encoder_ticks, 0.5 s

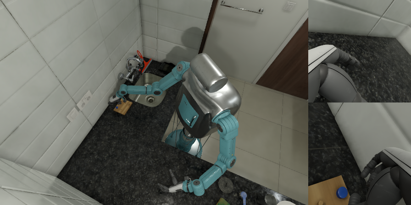R joints 34 13 21 60 5 -57 -8, 567 -454 59, 0 0 -100, 95 -31 0, 23, tips 16 21 106, 16 73 108, 6 44 74. L joints -5 27 17 101 74 -59 36, 443 308 162, 23 -89 -39, -88 -36 31, 96, tips 15 12 123, 21 -106 124, 4 -106 125. Torso joints 450. Base. Camera 586 450 1368, -23 -50 -84, -91 41 0
2431,2201,2283,2727,2104,1401,1958,23,16,21,106,16,73,108,6,44,74,1993,2350,2246,3192,2886,1375,2463,96,15,12,123,21,-106,124,4,-106,125,450,0,0,2048

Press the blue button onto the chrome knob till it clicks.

2434,2199,2280,2608,2112,1523,1947,13,17,24,106,17,69,108,6,44,74,1993,2350,2246,3192,2886,1375,2463,96,15,12,123,21,-106,124,4,-106,125,450,0,0,2048
